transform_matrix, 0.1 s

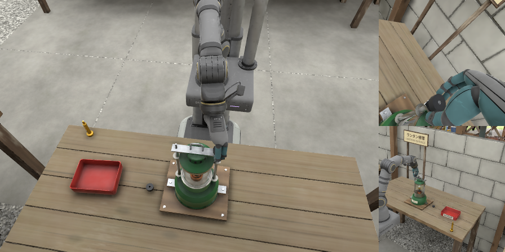R 547 56 289, -2 -1 -100, 97 23 -2, 32, tips 13 17 104, 17 62 106, 4 61 105. Base. Camera 907 44 868, -59 -11 -80, -15 99 -2
matrix: -0.233 0.972 -0.019 0.547 0.972 0.233 -0.005 0.056 -0.001 -0.020 -1.000 0.289; gripper: 0.032; thumb: 0.013 0.017 0.104; index: 0.017 0.062 0.106; middle: 0.004 0.061 0.105
base: 0.000 0.000 0.000

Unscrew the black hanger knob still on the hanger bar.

matrix: 0.324 0.946 -0.006 0.548 0.946 -0.324 0.001 0.057 0.000 -0.006 -1.000 0.291; index: 0.017 0.061 0.105; middle: 0.003 0.061 0.105
